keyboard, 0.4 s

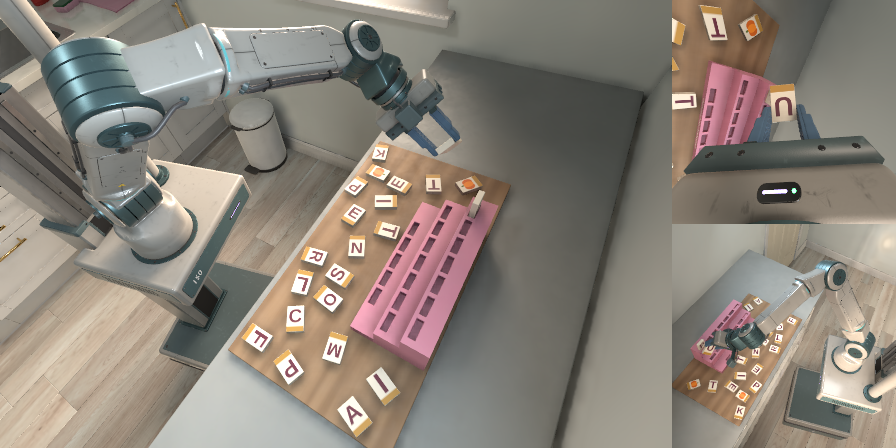R 144 471 481, 67 70 -24, 74 -67 8, 35. Base. Camera 718, -9 83 55, 99 11 0

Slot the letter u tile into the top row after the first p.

> d21 f7 s65 k29 q19 j7 x9
